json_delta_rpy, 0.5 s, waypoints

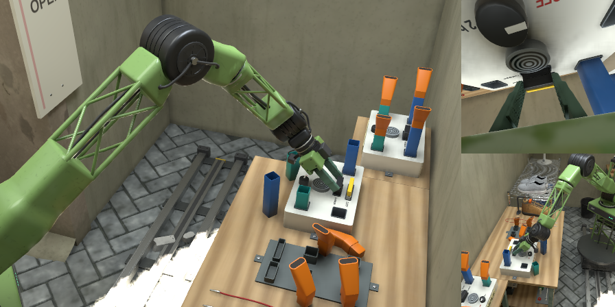R 1075 34 87, 48 -50 -73, 72 69 0, 50. Base. Camera 239 -874 1049, 38 72 -58, 89 -46 1

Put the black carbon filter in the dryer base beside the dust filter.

{"arm": {"position": {"x": 0.0, "y": -0.7, "z": -8.5}, "rotation": {"roll": 0.4, "pitch": 0.4, "yaw": 0.0}, "grip": 0.38}, "base": {"forward": 0.1, "left": 0.0, "turn_left": 0.0}}
